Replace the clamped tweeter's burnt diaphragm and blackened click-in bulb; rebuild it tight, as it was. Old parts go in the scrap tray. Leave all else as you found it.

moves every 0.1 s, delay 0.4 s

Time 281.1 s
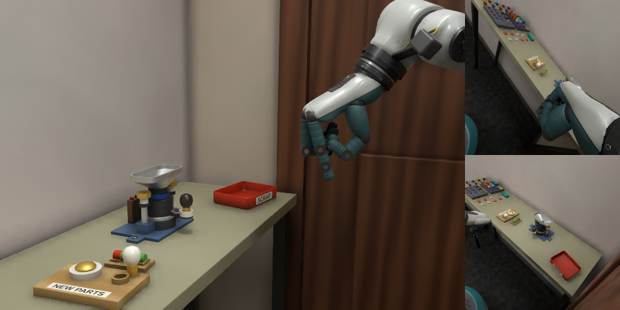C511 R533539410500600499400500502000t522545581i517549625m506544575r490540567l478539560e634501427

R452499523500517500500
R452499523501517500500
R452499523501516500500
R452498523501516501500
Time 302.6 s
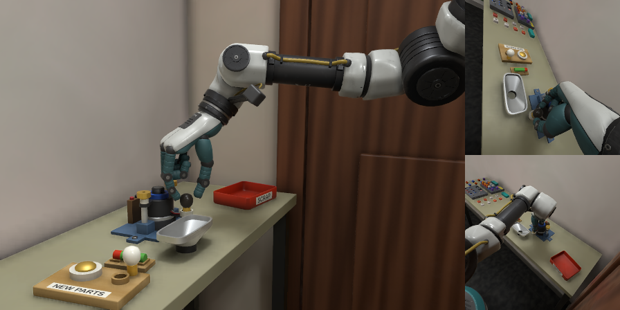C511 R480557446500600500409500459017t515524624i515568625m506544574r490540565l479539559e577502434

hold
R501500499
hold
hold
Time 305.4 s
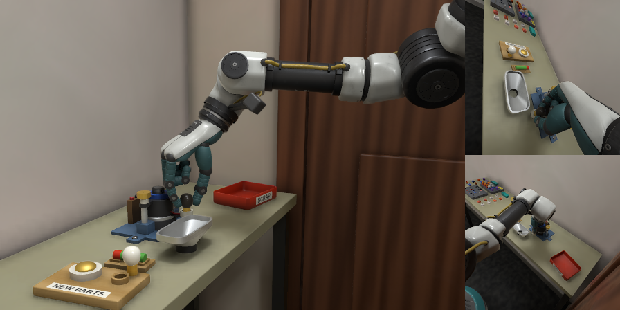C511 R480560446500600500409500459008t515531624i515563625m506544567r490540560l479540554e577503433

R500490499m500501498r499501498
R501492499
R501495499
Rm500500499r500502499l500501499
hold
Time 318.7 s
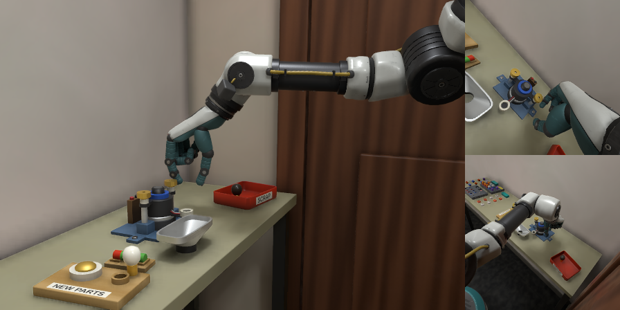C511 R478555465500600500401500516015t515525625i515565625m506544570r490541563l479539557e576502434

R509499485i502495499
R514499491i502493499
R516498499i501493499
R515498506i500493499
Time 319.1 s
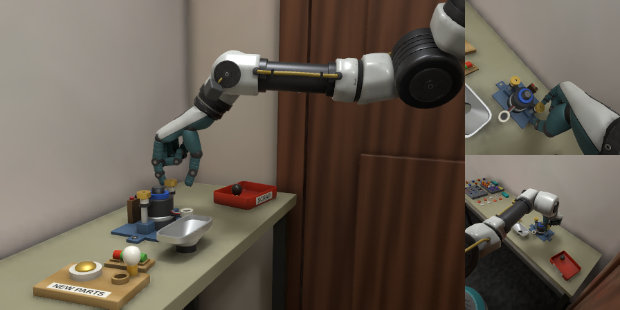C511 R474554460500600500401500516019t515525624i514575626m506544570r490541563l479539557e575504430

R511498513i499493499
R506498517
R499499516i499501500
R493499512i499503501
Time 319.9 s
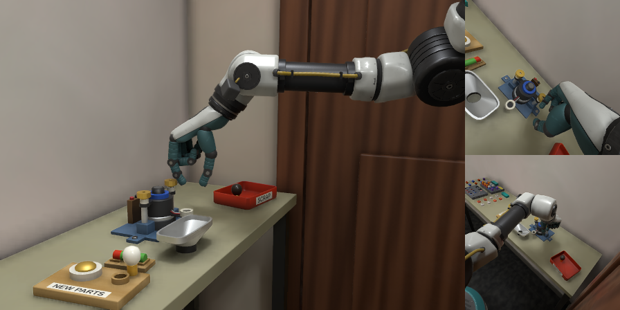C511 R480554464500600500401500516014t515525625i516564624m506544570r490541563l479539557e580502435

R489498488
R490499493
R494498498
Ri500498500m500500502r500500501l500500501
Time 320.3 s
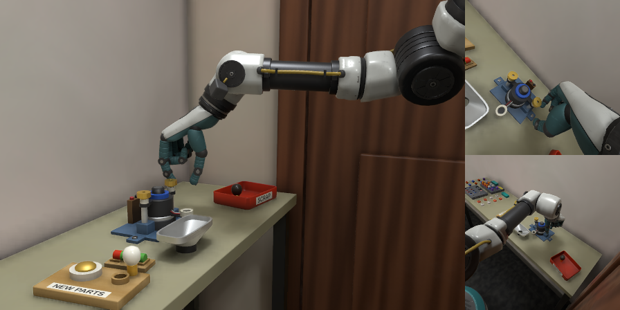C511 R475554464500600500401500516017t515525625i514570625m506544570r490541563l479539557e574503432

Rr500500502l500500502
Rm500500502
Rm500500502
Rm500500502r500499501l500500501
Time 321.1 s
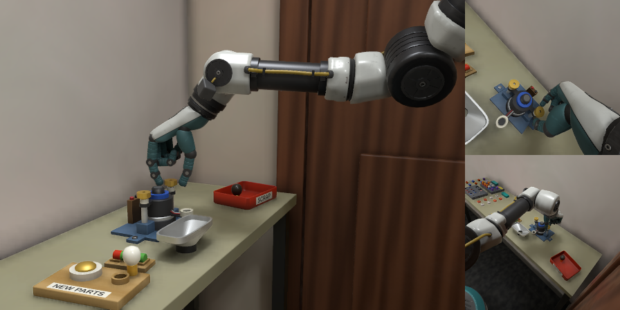C511 R472554462500600500401500516016t515525624i515570626m506543574r490540566l478539559e570503430

Rt500505500i500497499
Rt500502499i501494498
Rt500507498i501489497m500500498r500501499l501500499
Rt500511496i502485495m500500497r500500497l501500497
Rt500512496i502484495
Rm500500497r500500497
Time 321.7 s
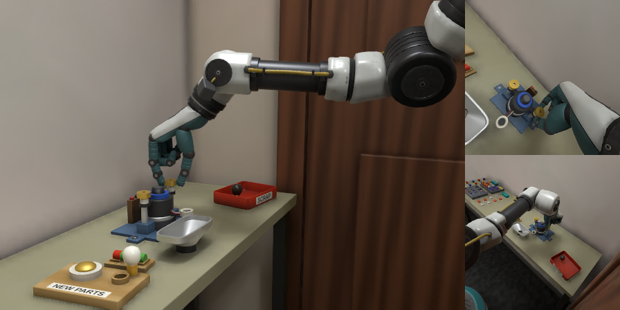C511 R472554462500600500401500516009t515530624i515564626m506544574r490540566l479539559e570503430

Rt501512497i502486496m500500497r500500497l500500498
Rm500500497l500500498
Rm500500497r500500497l500501498
Rm500500497r500500497l501501498
hold
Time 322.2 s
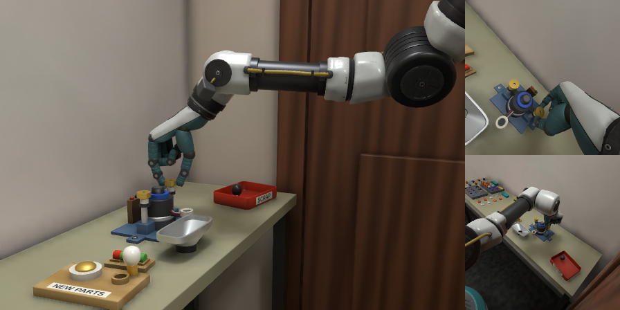C511 R472554462500600500401500516009t515530624i515563626m506544570r490540562l479539556e570503430

R501496499m500500497r500501498l500501498
R501495499
R501495499
Rm500501498r499501498l500501498
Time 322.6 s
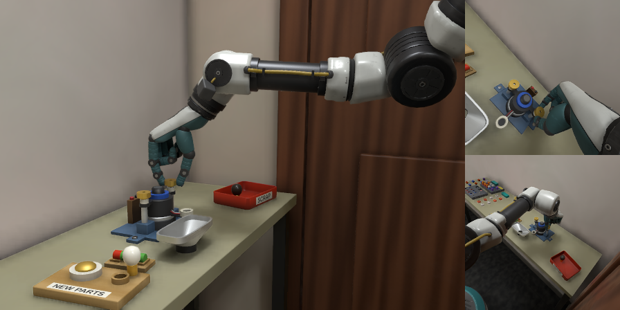C511 R472554462500600500401500516009t515530624i515563626m506544566r490540559l479540553e570503430

hold
hold
R501495499500484500500t501518494i503480493r500502500
R501496499500468500500t502520493i504478492r500502500
R501496499500460500500i504477491
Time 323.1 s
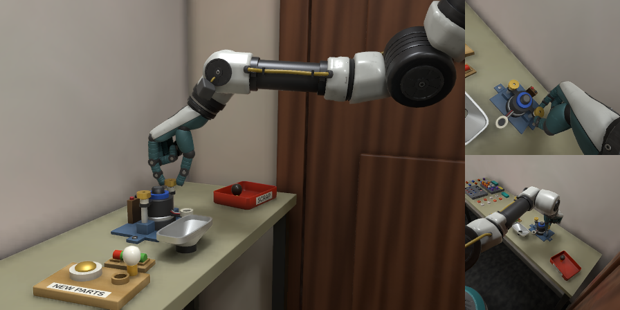C511 R472554462500600500401500516009t515530624i515563626m506545564r490541557l478542551e571503430

R501496499500460500500
R501495498500472500500
R502495498500487501500t501520493i504477492
hold
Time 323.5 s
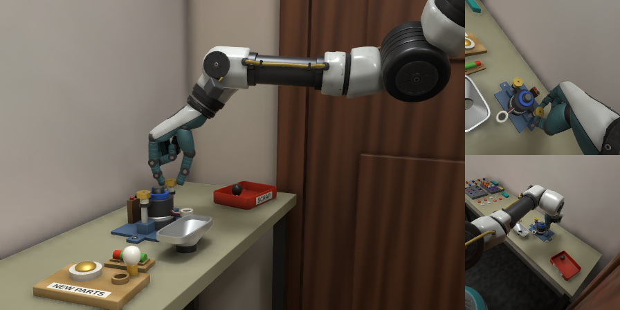C511 R472554462501600500401501487008t516531624i515563626m506545563r490543556l478542551e566498434

hold
hold
R501498499
R501499499
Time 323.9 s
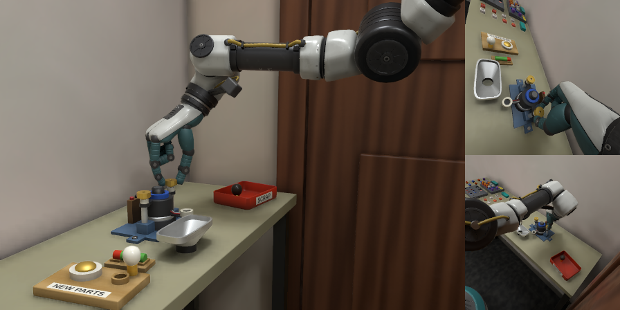C511 R471554462500600500410500456008t516531624i515563626m506545563r490543556l478542550e561493435

hold
hold
R502499499t500510497i502488496
Rt501500500i500499500
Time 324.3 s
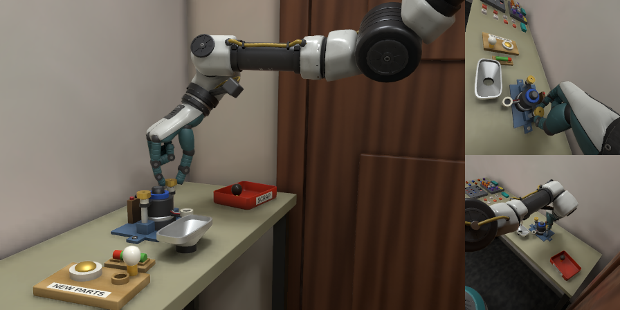C511 R471554462500600500410500456008t516531624i515563626m506545563r490543556l478542550e560493435

Rt500498500i500502500
Rt500496500i500504500
Rt500494500i500507499m500500502r500499502l500499501
R502498499500501500500m500500504r500500504l501498505
R506498500500508500500t500498500i500503499m500500506r500499505l500498504
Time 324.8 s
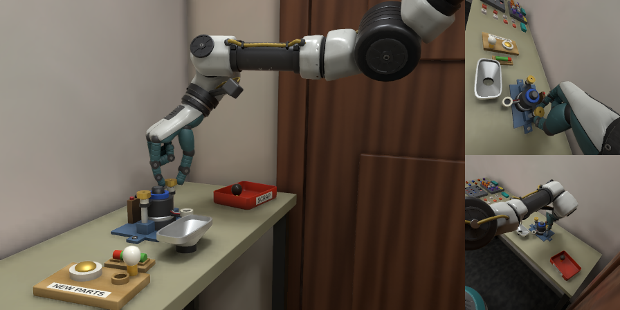C511 R471554462500600500410500456011t516529624i515565626m506545563r490543556l478542550e560493435

R510498500500515500500t499500500i500499500m500500506r500499503l501498504
R512499494500519500500m500500506r500497504l500499504
R512498488500519500500m500500503
R513499487500519500500i501494499m500500502r500498503l500500503
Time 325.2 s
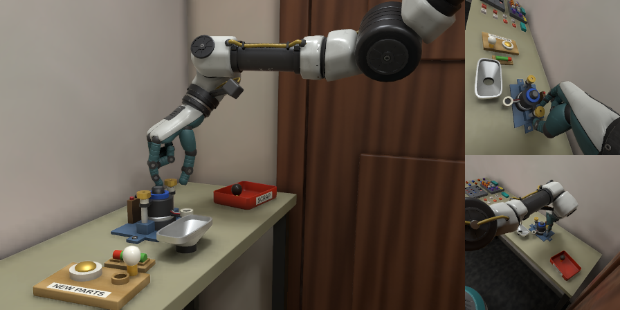C511 R472555462500600500408500460019t516524624i515571625m506545567r490543560l479540554e562494435

R514499490500519500500i501491499m500500502r500500502
R513499497500520500500i501490499l501500502
R512498503500519500500i500491499r500501501
R508498510500515500500i499494499m500499501r500500501
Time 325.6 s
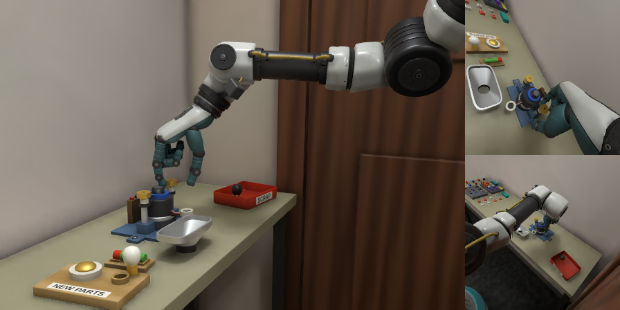C511 R476554459500600500401500486021t515524624i515575626m506545572r490540564l478539558e575500436

R504499514500510499500r500500501
R497499514500505499500
R492499510i499503500
R488498504i500504501
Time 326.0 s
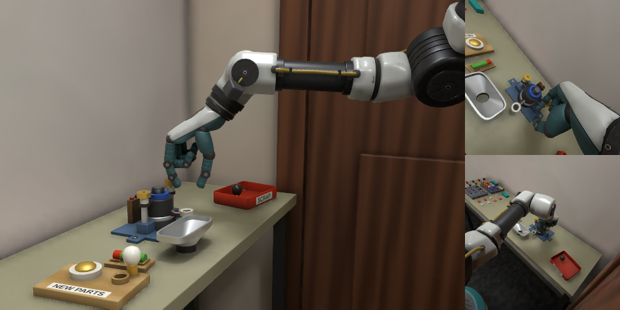C511 R481554460499600500401500511015t515524624i516564625m507544574r490540565l479539560e582503435

R487498498501500500500i500505501
R488498492i499507501
R489498487
R488498487i500504500
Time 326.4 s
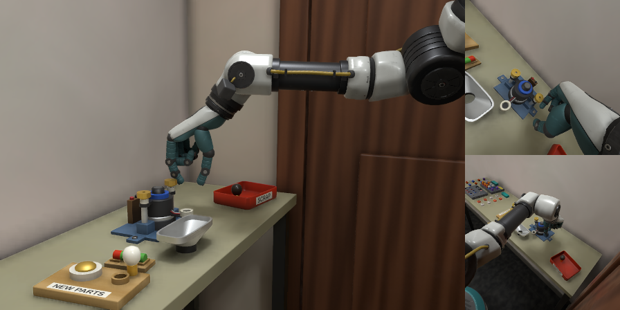C511 R479555465500600499401501516014t515524624i515563624m507544574r490540566l479539560e578502435

R489499493i501499500
Ri501498500
R498498500i500498500
Ri500498500
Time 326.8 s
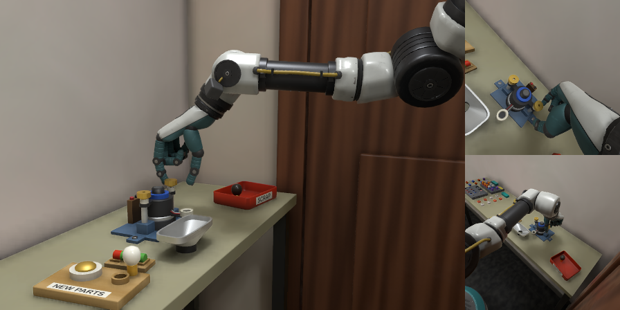C511 R474554462500600500401500516019t515524624i514572626m507544574r490540566l479539560e573503431

Ri500498500
hold
hold
hold
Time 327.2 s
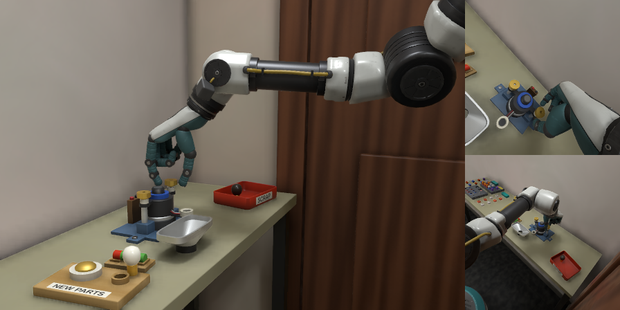C511 R471554462500600500401500516018t515524624i515570625m507543574r490540566l479539560e570503430

hold
hold
R501499499
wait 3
Rt500504500i500494500
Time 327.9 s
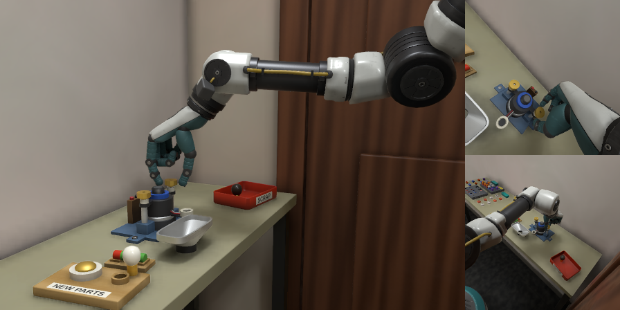C511 R472554462500600500401500516017t515524624i515569626m507543574r490540566l479539560e570503430

hold
Rt500504500i500494500
Rt500504500i500494500
Rt500504500i500499499
Rt500502500i501495499
Rt501507498i502491497m500500498r500500498l500500498
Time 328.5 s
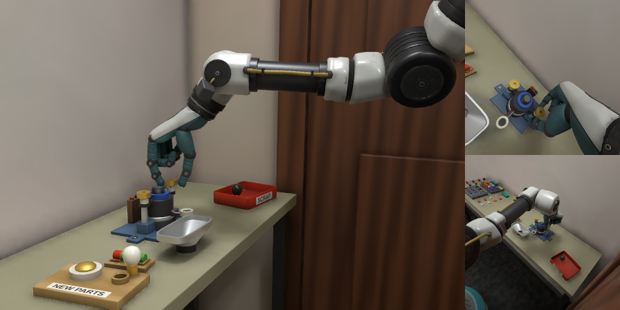C511 R472555462500600500401500516012t515527624i515565626m507543574r490540566l479539560e570503430

Rt501511497i502486496m500500497r500500497l500500497
Rt501512496i502486495m500500497l501500497
Rt501512497i502485496m500500497r500500497l501500497
Rm500500497r500500497
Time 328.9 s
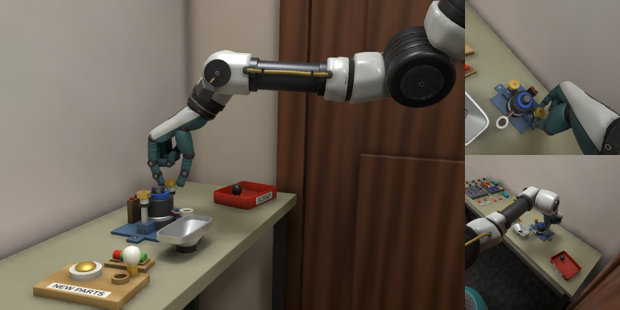C511 R472555462500600500401500516010t515529625i515563626m507544574r490540566l479539560e570503430

Ri502486496m500500497l500500497
Rm500500497r500500497
hold
R501496499t501513496m500500497r500501497l500501498
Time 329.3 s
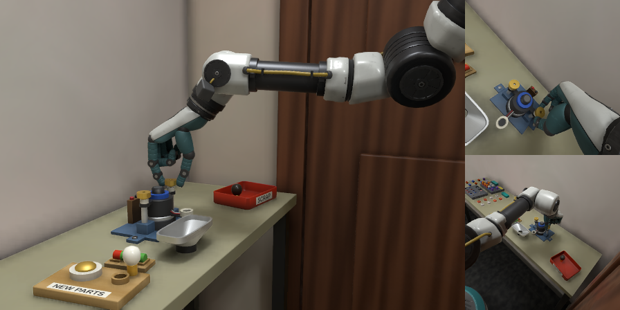C511 R471555462500600500401500516009t515529624i515562626m507544570r490540562l479539556e570503430

R501495499
R501495499m500500497l500501498
hold
Rm500501498r499501499l500501499
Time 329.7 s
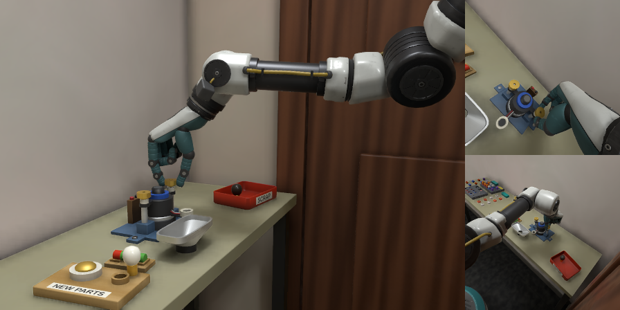C511 R471554462500600500401500516009t515529624i515562626m507544567r490540559l479539554e570503430

hold
hold
R501495499r500502499l500501499
R501491499
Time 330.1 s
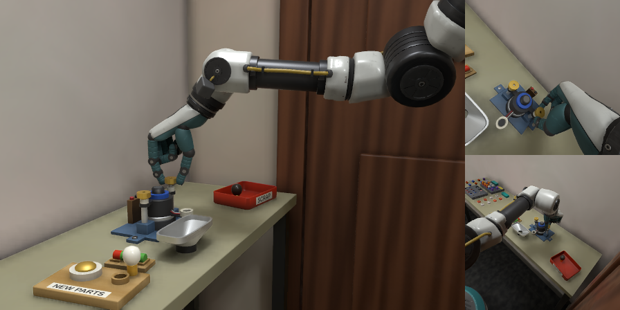C511 R471554462500600500401500516009t515529624i515562626m507544564r490541557l478540552e570503430

R501488500500502500500
R502488502500504500500
R505489511500509501500
R508492521500515500500
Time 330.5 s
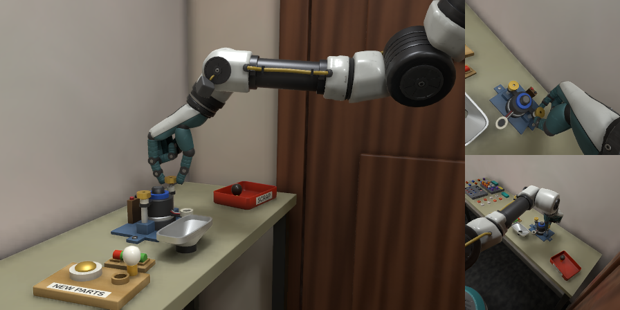C511 R471553462500600500401500516009t515529624i515562626m507545563r490543556l478542551e570502430

R510496526500518500500
R511501527500519500500
R510508526500519500500
R509514522501519500500
